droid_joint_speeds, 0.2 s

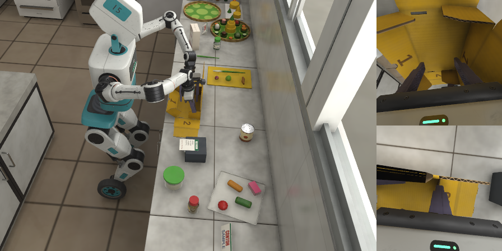R joints 117 25 -118 102 -82 67 -105, 500 -105 78, 24 -1 -97, -5 -100 0, 0. L joints 105 33 -114 102 115 -44 150, 465 11 53, 4 -52 -86, 100 7 1, 84. Torso joints 272. Base. Camera 478 -1504 1434, 0 69 -73, 100 6 5

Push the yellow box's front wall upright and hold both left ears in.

[0.01, 0.00, 0.01, -0.01, 0.02, 0.02, -0.01, 1.00, 0.80, -0.24, -0.05, -0.02, 0.27, -1.03, 0.15, 0.37, -0.008, 0.000, 0.000, 0.00]
